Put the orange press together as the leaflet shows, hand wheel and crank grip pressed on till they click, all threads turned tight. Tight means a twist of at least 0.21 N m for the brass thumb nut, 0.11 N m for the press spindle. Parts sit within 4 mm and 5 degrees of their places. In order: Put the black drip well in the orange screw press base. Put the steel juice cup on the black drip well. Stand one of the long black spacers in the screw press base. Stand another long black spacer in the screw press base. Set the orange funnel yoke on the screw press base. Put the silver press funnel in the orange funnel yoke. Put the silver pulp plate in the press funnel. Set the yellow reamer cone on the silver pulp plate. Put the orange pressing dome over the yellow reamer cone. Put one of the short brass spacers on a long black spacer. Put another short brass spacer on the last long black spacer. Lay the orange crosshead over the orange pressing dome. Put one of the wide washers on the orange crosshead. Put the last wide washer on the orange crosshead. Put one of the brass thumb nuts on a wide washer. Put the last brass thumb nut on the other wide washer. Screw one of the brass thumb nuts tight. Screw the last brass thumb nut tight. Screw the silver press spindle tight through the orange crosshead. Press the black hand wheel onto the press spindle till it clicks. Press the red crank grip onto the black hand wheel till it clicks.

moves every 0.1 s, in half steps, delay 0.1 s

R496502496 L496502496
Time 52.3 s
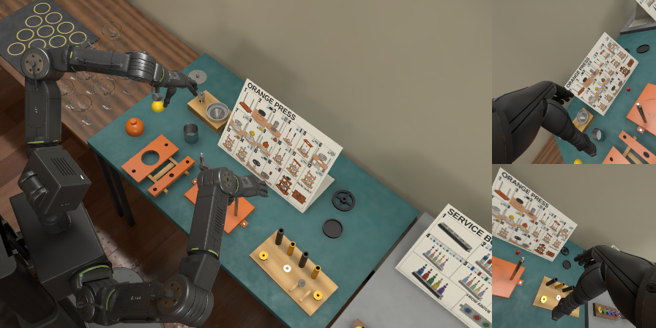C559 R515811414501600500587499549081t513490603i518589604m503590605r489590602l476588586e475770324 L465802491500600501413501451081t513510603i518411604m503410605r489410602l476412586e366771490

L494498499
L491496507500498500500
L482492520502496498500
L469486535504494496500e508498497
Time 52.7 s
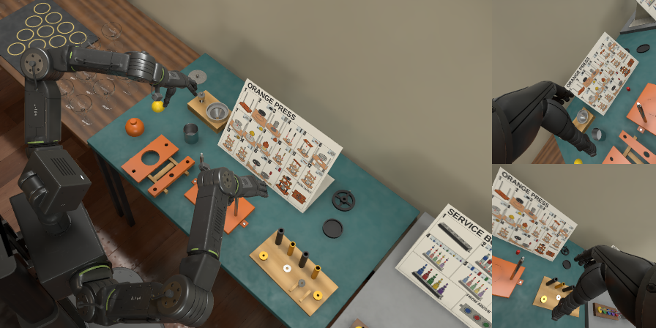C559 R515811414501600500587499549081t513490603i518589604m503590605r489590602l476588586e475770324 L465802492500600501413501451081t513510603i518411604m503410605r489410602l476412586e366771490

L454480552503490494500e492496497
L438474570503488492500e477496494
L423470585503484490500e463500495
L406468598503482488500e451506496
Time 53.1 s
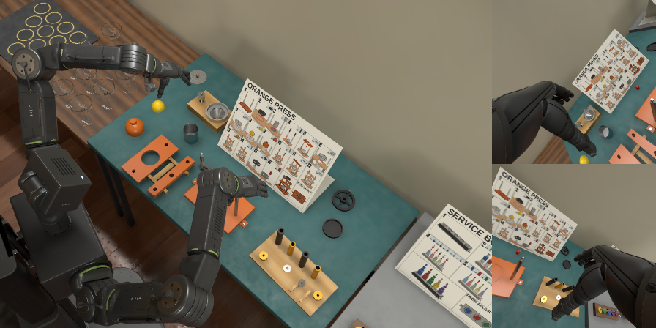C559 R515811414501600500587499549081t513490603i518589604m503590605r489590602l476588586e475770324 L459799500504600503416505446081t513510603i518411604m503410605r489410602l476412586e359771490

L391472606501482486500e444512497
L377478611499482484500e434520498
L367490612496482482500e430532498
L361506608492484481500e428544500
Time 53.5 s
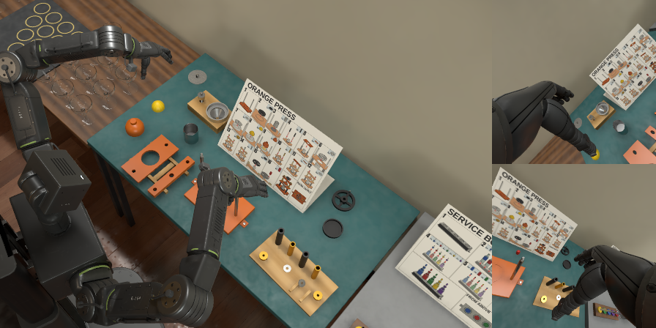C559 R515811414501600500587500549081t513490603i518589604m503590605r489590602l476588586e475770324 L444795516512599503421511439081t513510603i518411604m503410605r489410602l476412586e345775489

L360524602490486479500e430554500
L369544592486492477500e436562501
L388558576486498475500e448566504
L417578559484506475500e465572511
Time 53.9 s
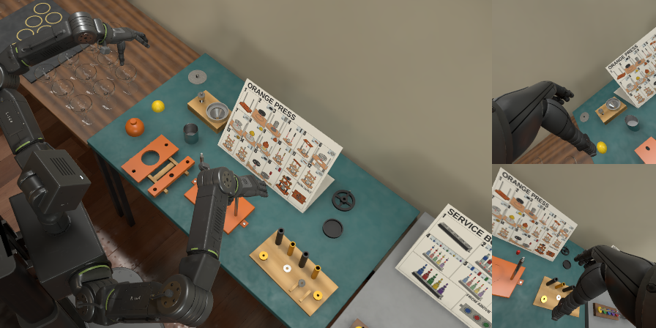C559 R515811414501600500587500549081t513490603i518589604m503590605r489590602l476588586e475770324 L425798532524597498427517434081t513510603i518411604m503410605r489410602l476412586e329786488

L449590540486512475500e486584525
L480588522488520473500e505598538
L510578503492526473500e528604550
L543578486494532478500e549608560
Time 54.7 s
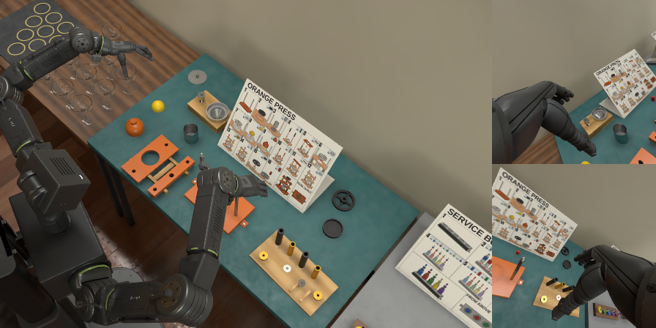C559 R515811414501600500587499549081t513490603i518589604m503590605r489590602l476588586e475770324 L428820536544588480418530451081t513510603i518411604m503410605r489410602l476412586e324810493

Re515506529 L597498435519542488500e607540557
Re513506531 L592486432523540490500e607524549
L587476432527538492500e606508541
L583468433532534493500e603482535
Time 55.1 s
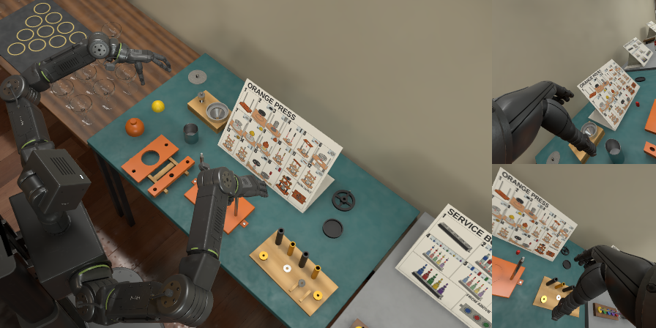C559 R515811414501600500587499549081t513490603i518589604m503590605r489590602l476588586e475769324 L443820527544587479412538472081t513510603i518411604m503410605r489410602l476412586e333817500

L569466440530530495500e591470528
L555464445530526497500e582456521
L544464454528522498500e576456518
L535466461526518500500e567454512
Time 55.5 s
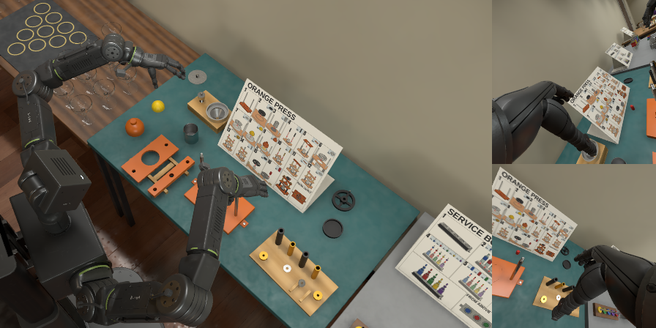C559 R515811414501600500587499549081t513490603i518589604m503590605r489590602l476588586e475769324 L455815519543589485410542493081t513510603i518411604m503410605r489410602l476412586e343814503

L527470468524514500500e559456509
R498502496 L520476472520512500500e555460507
L514482479516508499500e549464506
L507486483510506499500
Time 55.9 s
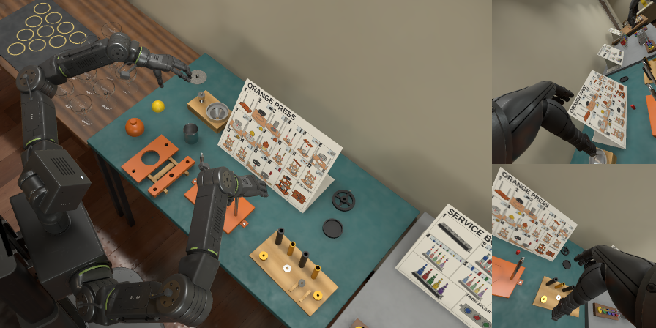C559 R515811414501600500587499549081t513490603i518589604m503590605r489590602l476588586e475769324 L459811515542591494410542505081t513510603i518411604m503410605r489410602l476412586e347809504

L503492490
hold
hold
hold
hold
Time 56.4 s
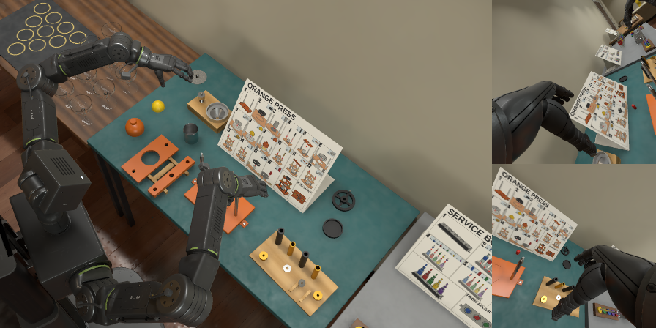C559 R515811414501600500587499549081t513490603i518589604m503590605r489590602l476588586e475769324 L460810514542591496410542508081t513510603i518411604m503410605r489410602l476412586e349807504

hold
L495500492
L493500491
hold
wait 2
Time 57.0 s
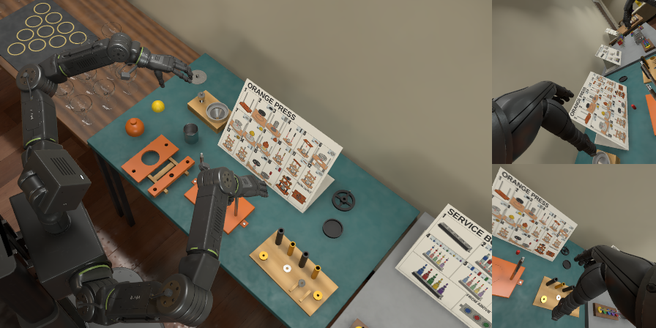C559 R515811414501600500587499549081t513490603i518589604m503590605r489590602l476588586e475769324 L460810513542591496410542508081t513510603i518411604m503410605r489410602l476412586e348807504

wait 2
R492502503506500505500
R483504513515502515500
R468506529530506527500e526524524
R456504544546510542500e526526522
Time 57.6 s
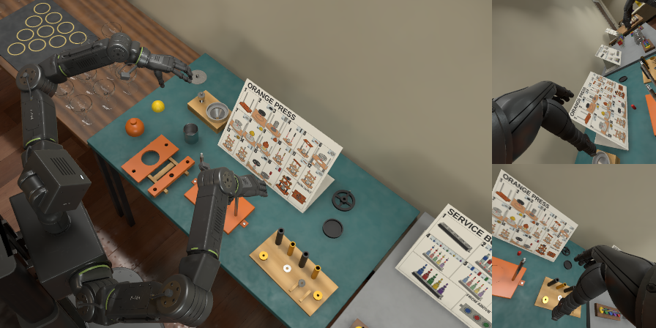C559 R514811415499600502587500549081t513490603i518589604m503590605r489590602l476588586e475769324 L460810513542591496410542508081t513510603i518411604m503410605r489410602l476412586e348807504

R443496557561516561500e528530518
R432480570575522578500e531536513
R428454578589530597500e535542511
R437424580598540616500e537546507
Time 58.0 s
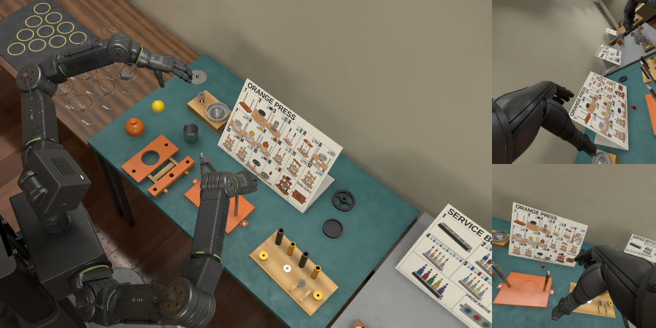C559 R506811424474592529589511545081t513490603i518589604m503590605r489590602l476588586e477772323 L460810513542591496410542508081t513510603i518411604m503410605r489410602l476412586e348808504

R456392572608550637500e539552505
R491362557614560657500e538556501
R539342531618570677500e540562497
R596340496617576695500e540566495
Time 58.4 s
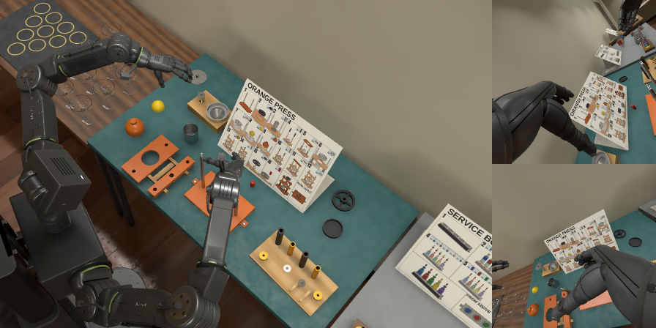C559 R497795438443534575580546540081t513490603i518589604m503590605r489590602l476588586e480777319 L460810513542591496410542508081t513510603i518411604m503410605r489410602l476412586e348808504

R653360453618582709500
R697404411617584719500
R710456374609578717500
R686496352598564702500e522568472
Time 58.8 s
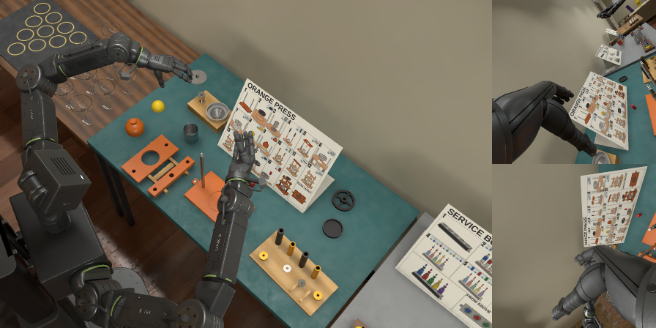C559 R516769436495442581529577557081t513490603i518589604m503590605r489590602l476588586e482784314 L460810513542591496410542508081t513510603i518411604m503410605r489410602l476412586e348807504

R645520341588546681500e511558463
R605532344580530666500e502552458
R572540353577520654500e494542456
R547546366575514646500e491536461
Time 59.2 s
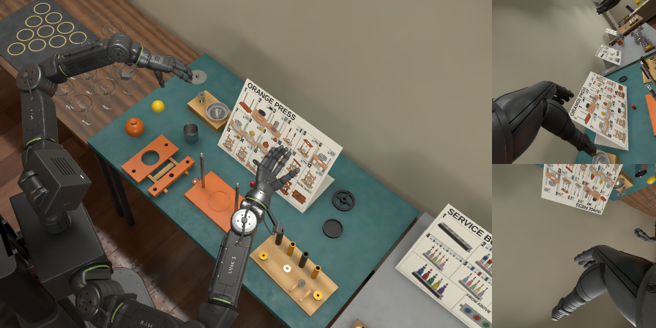C559 R545770413576450541482545587081t513490603i518589604m503590605r489590602l476588586e482792305 L460810513542591496410542508081t513510603i518411604m503410605r489410602l476412586e348807504

R528558381572512642500e489532465
R517578392569514647500
R508604403561518651500
R493618416553520654500
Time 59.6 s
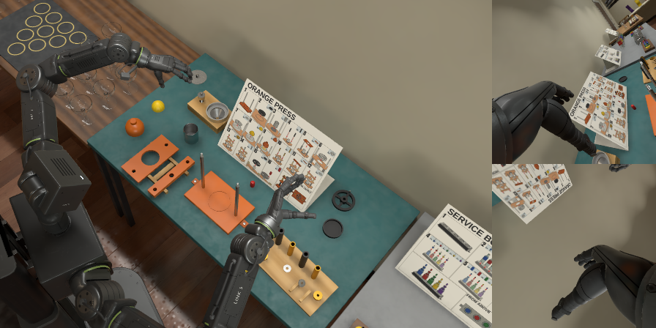C559 R552780393597507525475490596081t513490603i518589604m503590605r489590602l476588586e478799294 L460810513542591496410542508081t513510603i518411604m503410605r489410602l476412586e348808504

R472620430545518651500
R455606444538516639500
R444586455533512624500
R441562465527508604500
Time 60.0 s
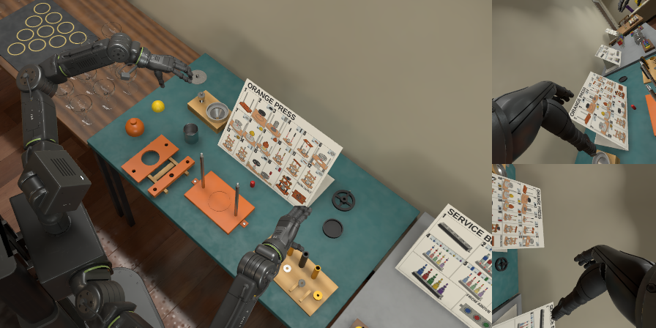C559 R550799382568568527508457590081t513490603i518589604m503590605r489590602l476588586e475804289 L460810513542591496410542508081t513510603i518411604m503410605r489410602l476412586e348808504

R443544473521504586500
R452530480516502567500
R463518487512500547500
R477510492
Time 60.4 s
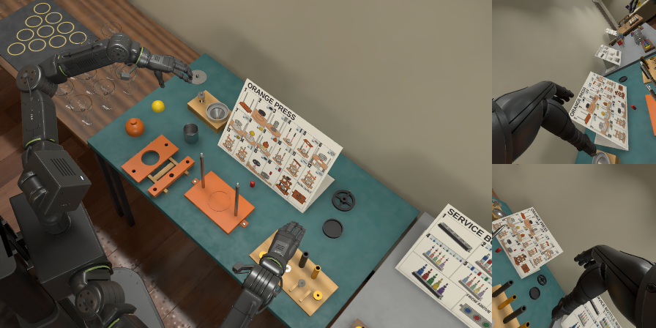C559 R541808377529589536534456583081t513490603i518589604m503590605r489590602l476588586e473807286 L460810513542591496410542508081t513510603i518411604m503410605r489410602l476412586e348808504

hold
hold
R494502497
hold
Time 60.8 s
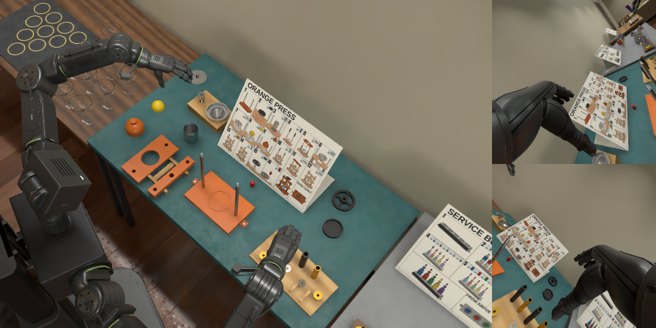C559 R538810377519590538539457582081t513490603i518589604m503590605r489590602l476588586e473808285 L460810513542591496410542508081t513510603i518411604m503410605r489410602l476412586e348808504

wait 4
R492500499
hold
R492500497
hold
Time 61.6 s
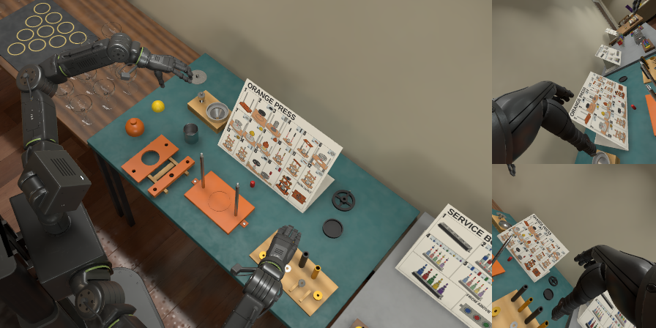C559 R538810376519591538539457582081t513490603i518589604m503590605r489590602l476588586e473808285 L460810513542591496410542508081t513510603i518411604m503410605r489410602l476412586e348808504

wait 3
Rr500499500
Ri501500500m501500500r500483501l501493503
Ri502500500r501456489l503469505
Rm502500500r502447464l506449489
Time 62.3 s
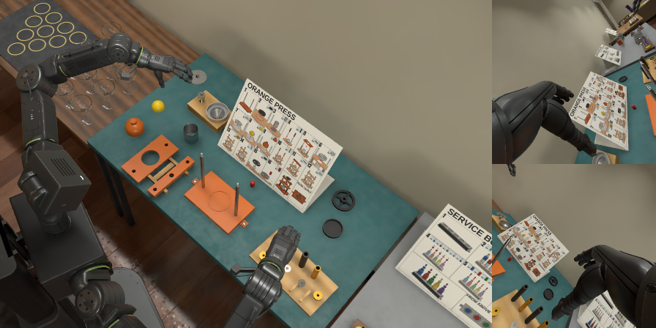C559 R538810376518591538539457582081t513490603i518589604m504590605r489585603l477586587e473808285 L460810513542591496410542508081t513510603i518411604m503410605r489410602l476412586e348808504

Rr502464455l505455464
Rr501488466l505478461
Rl501497476
hold
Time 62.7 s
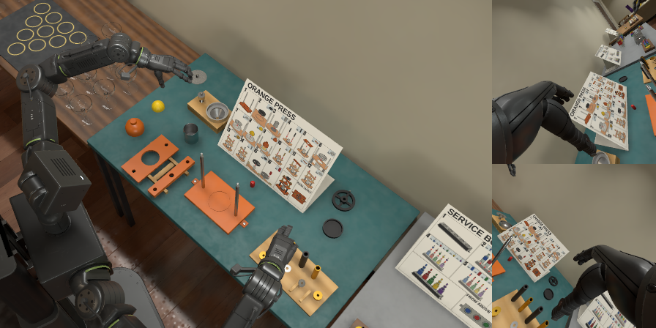C559 R538810376518591538539457582081t513490603i520589604m505590605r492533560l483532558e473808285 L460810513542591496410542508081t513510603i518411604m503410605r489410602l476412586e348808504

Rr500500499l500500498
R496494498l500500498e522476528 L496492496e535478505
R496482498l500500499e522464528 L496480496e535466505
R496464498e522448528 L496464496e535450505
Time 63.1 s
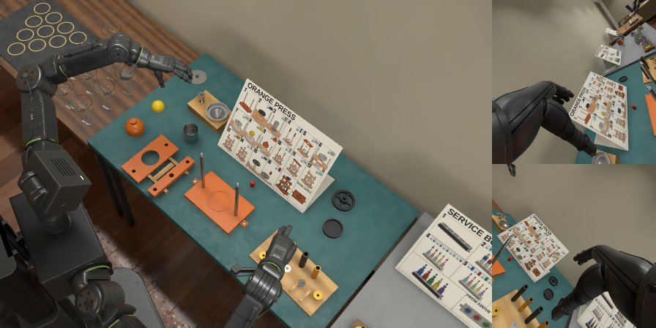C559 R538810376518591538539457582081t513489603i520589604m505590605r491534556l482533551e473808285 L460810513542591496410542508081t513510603i518411604m503410605r489410602l476412586e348807504

R496446498e525438530 L496448496e537438505
R494438499e525432530 L496438496e539432505
R494438499e525432530 L496438496e539432507
R496438498e525430530 L498438496e539430507
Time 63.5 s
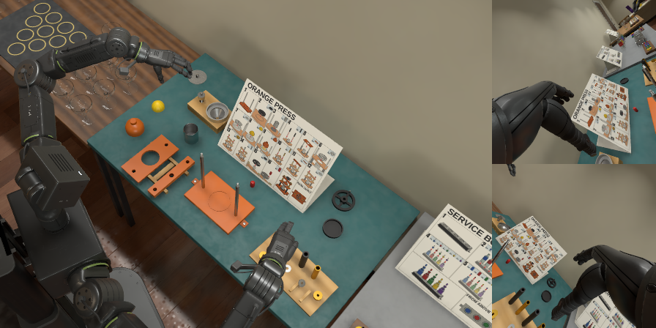C559 R538803376518591538539457582081t513489603i520589604m505590605r491534556l482533550e473801285 L460803513542591496410542508081t513510603i518411604m503410605r489410602l476412586e348801504

R496440498e524428528 L496440496e537428505
R496440498e524428528 L496442498e537428505
R494440499e522428528 L496442496e537428505
R494444497e524432528 L496446496e537432505
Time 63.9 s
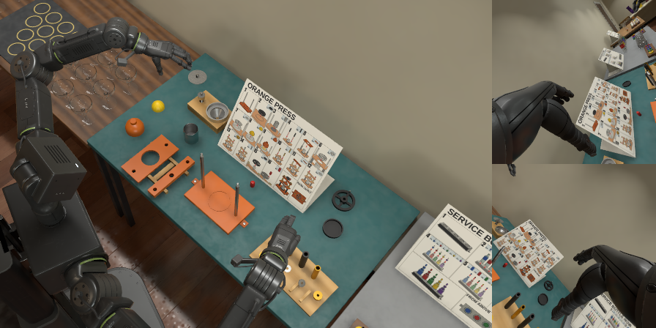C559 R538794376518591538539458582081t513489603i520589604m505590605r491534556l482533550e473792285 L460793513542591496410542508081t513510603i518411604m503410605r489410602l476412586e348792504

R494446497e524432528 L496446496e537432505
R496446498e525430530 L496444496e537430507
R496442498e525426530 L496442498e537428507
R496440498e525424530 L496440496e537424507
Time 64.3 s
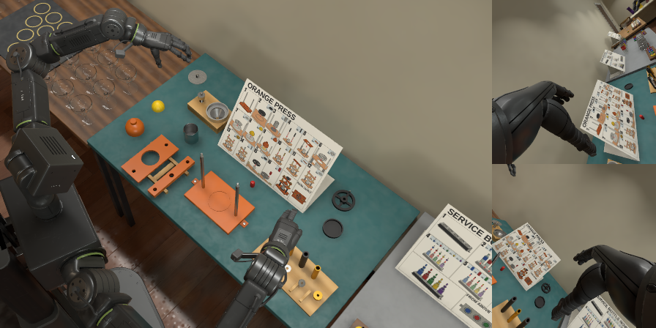C559 R538785376518591538539458582081t513489603i520589604m505590605r491534556l482533550e472784285 L460785513542591496410542508081t513510603i518411604m503410605r489410602l476412586e348784504

R494442499e524424528 L496442496e537424505
R494452499e522430528 L496452496e535430505
R494468497e524446528 L496468496e537446507
hold
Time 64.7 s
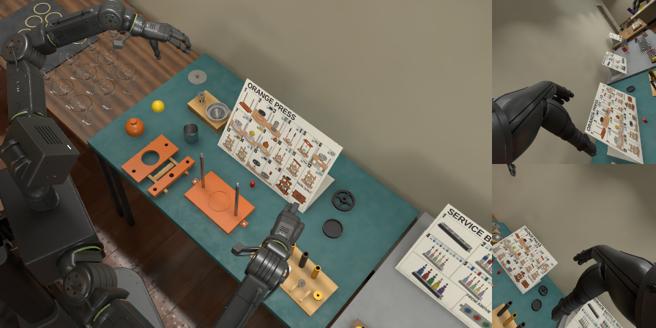C559 R538776376519590538539457582081t513489603i520589604m505590605r491534556l482533550e472775285 L460776513542591496410542508081t513510603i518411604m503410605r489410602l476412586e348775504

hold
R496498498
hold
hold
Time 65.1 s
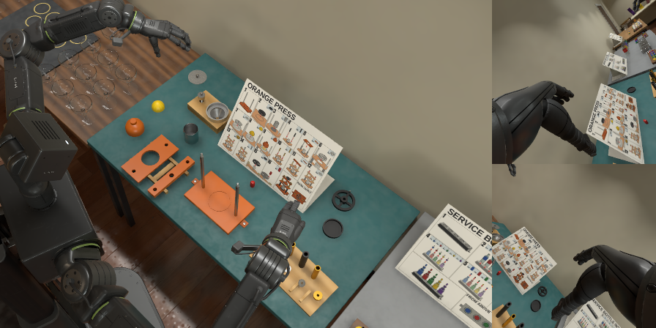C559 R538774376519591538539458582081t513489603i520589604m505590605r491534556l482533550e472772284 L460774513542591496410542508081t513510603i518411604m503410605r489410602l476412586e348772504

hold
B500499501
B502495506
B504487516
B507478528
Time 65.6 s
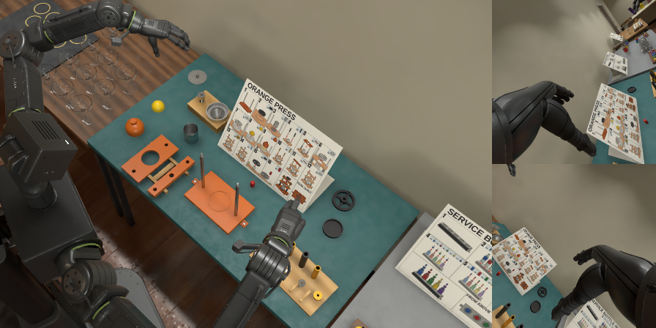C559 R538774378518590538538457582081t513489603i520589604m505590605r491534556l482533550e473772284 L459774513542591496410542507081t513510603i518411604m503410605r489410602l476412586e347772503

R501504492500500502500 B511469540
B514460550
B517453559
B520448566
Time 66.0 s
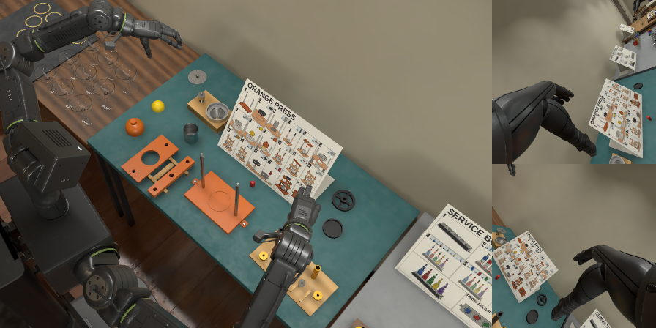C559 R548774387513591540528458586081t513489603i520589604m505590605r491534556l482533550e492772287 L453774513542591501410542496081t513510603i518411604m503410605r489410602l476412586e344772491

B522443573
B523439578
B525436582
B526435583
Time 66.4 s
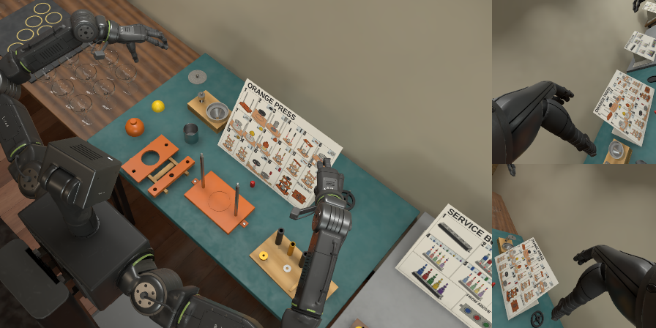C559 R562774408504591542509458590081t513489603i520589604m505590605r491534556l482533550e527772297 L443774510541591510412542477081t513510603i518411604m503410605r489410602l476412586e341772467

B525435583
L494510521 B525436582
B524439578
L488510519 B522443573
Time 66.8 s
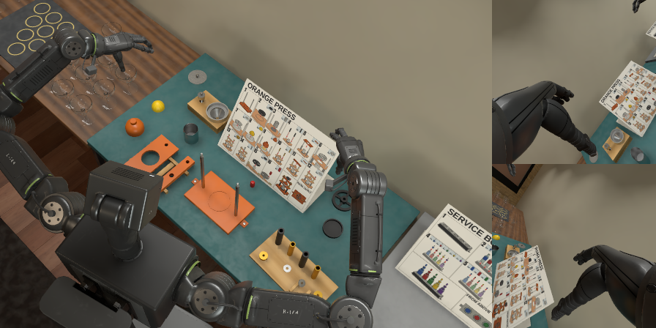C559 R574774432493590542487457590081t513489603i520589604m505590605r491534556l482533550e565770321 L434773503537591520420542457081t513510603i518411604m503410605r489410602l476412586e344772439

R488498499 B519449566
L493494487502500500500 B517455558
B514462549
B510469539
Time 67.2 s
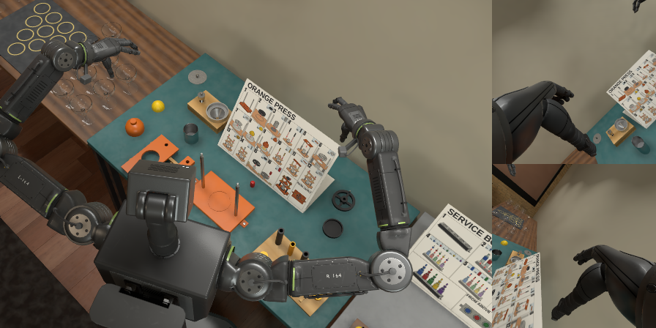C559 R577774454486591540471458586081t513489603i520589604m505590605r491534556l482533550e591770344 L426774498533591526429542443081t513510603i518411604m503410605r489410602l476412586e351772417

B507478528
B504487516
L492502497
hold
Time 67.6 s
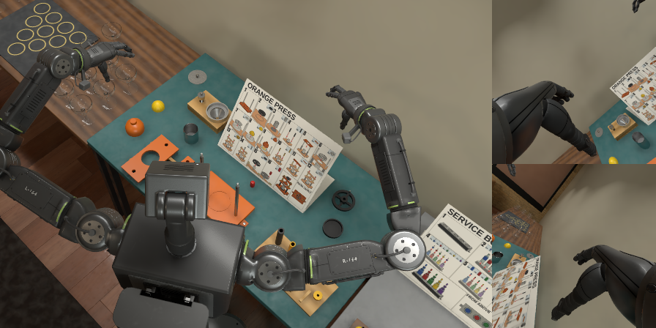C559 R577774463483591539465458584081t513489603i520589604m505590605r491534556l482533550e601770357 L423774496531591529434542438081t513510603i518411604m503410605r489410602l476412586e355772408

hold
hold
L504502504
hold
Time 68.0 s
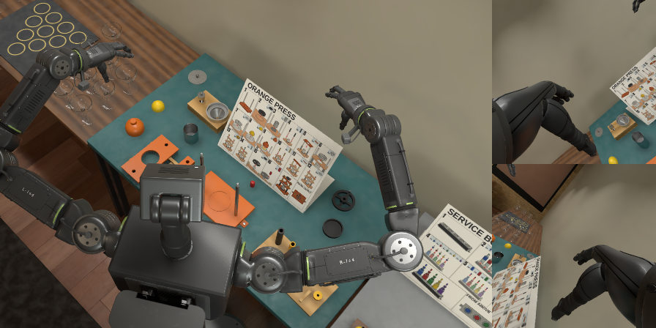C559 R577774463483591539465458584081t513489603i520589604m505590605r491534556l482533550e601770357 L423774496531591529433542438081t513510603i518411604m503410605r489410602l476412586e356771409

hold
R491496493
hold
hold
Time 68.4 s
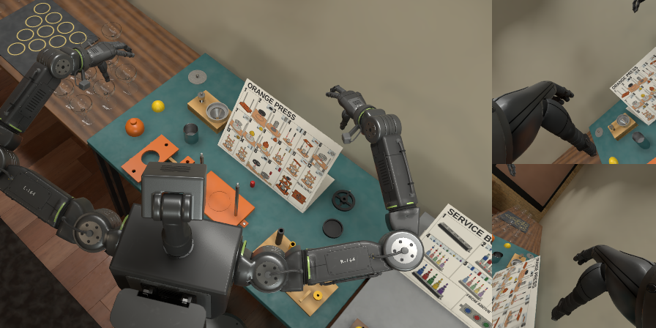C559 R577774463484591539465458584081t513489603i520589604m505590605r491534556l482533550e601770357 L423774496531591529433542438081t513510603i518411604m503410605r489410602l476412586e356771409

hold
hold
hold
hold
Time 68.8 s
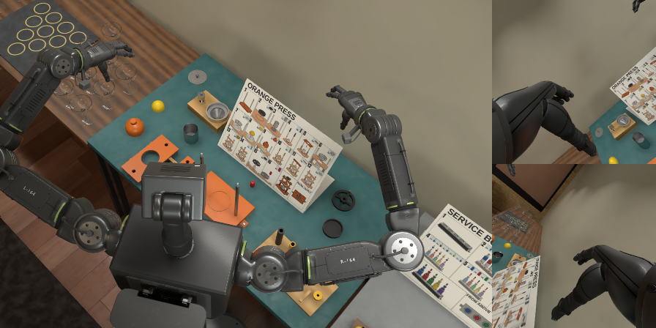C559 R577774463483591539465458584081t513489603i520589604m505590605r491534556l482533550e601770357 L423774496531591529433542438081t513510603i518411604m503410605r489410602l476412586e356771409

R497518490498498498500
R503542486496496498500
R508574477492494497500
R513600469490492495500
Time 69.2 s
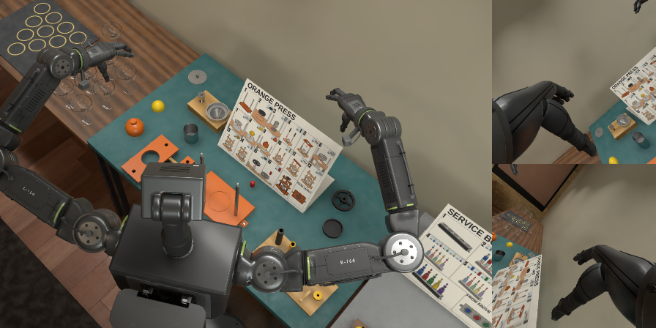C559 R577778462484591538464459584081t513489603i520589604m505590605r491534556l482533550e601771356 L423774496531591529433542438081t513510603i518411604m503410605r489410602l476412586e356771409

R515620463487492493500
R517632460485490493500
R516636458485490493500
R518638458485488493500
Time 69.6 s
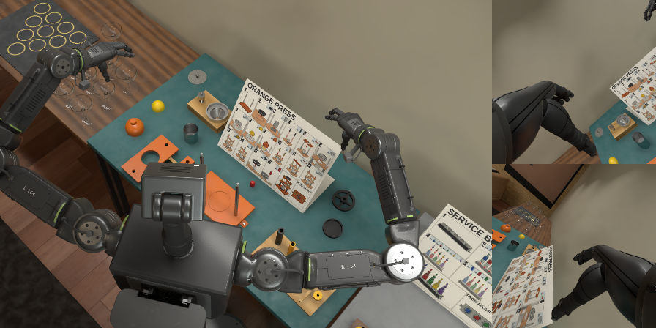C559 R581796457485594531459465584081t513489603i520589604m505590605r491534556l482533550e602777351 L423774496531591529433542439081t513510603i518411604m503410605r489410602l476412586e356771409

R518638458485488493500
R518640458485488491500
R518640458485488491500
R518640458485488491500
